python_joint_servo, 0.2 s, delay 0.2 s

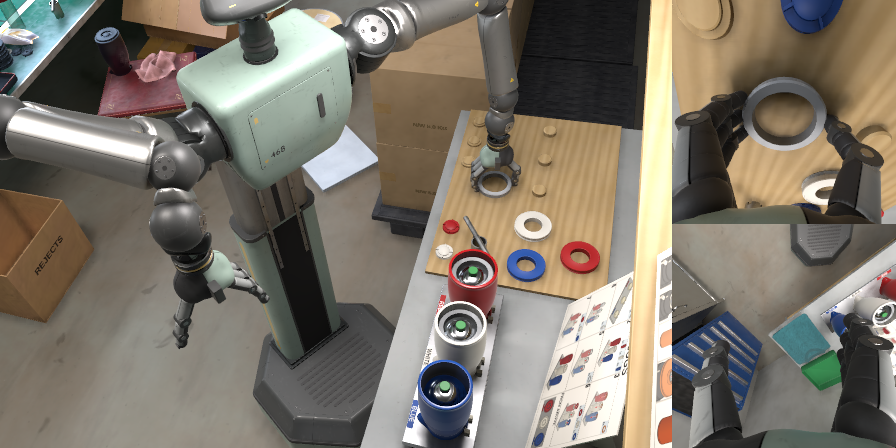R joints -2 135 22 124 -73 46 51, 383 -349 1368, -1 0 -100, 0 100 0, 126, tips 0 -75 145, 23 74 147, 0 74 147, -23 74 147. L joints 54 87 -131 93 -13 -4 -41, 160 578 811, 0 -1 -100, 70 72 0, 92, tips 0 56 146, 23 -49 147, 0 -53 147, -23 -49 147. Torso joints 924. Base. Camera 1053 -482 2300, -56 32 -76, 62 78 -12
right.servo_j([-0.041, 2.359, 0.384, 2.164, -1.280, 0.799, 0.891])
right.gripper.move(0.126)
right.move_thumb(0.000, -0.075, 0.145)
right.move_index(0.023, 0.074, 0.147)
right.move_middle(0.000, 0.074, 0.147)
right.move_ring(-0.023, 0.074, 0.147)
left.servo_j([0.947, 1.516, -2.286, 1.623, -0.227, -0.075, -0.715])
left.gripper.move(0.092)
left.move_thumb(0.000, 0.056, 0.146)
left.move_index(0.023, -0.049, 0.147)
left.move_middle(0.000, -0.053, 0.147)
left.move_ring(-0.023, -0.049, 0.147)
torso.move(0.924)
base.move(0.000, 0.000, 0.000)

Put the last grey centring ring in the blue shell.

right.servo_j([-0.042, 2.359, 0.383, 2.163, -1.280, 0.798, 0.890])
left.servo_j([1.027, 1.599, -2.190, 1.766, -0.408, -0.157, -0.718])
left.gripper.move(0.077)
left.move_thumb(0.000, 0.042, 0.146)
left.move_index(0.023, -0.042, 0.147)
left.move_middle(0.000, -0.041, 0.147)
left.move_ring(-0.023, -0.043, 0.147)
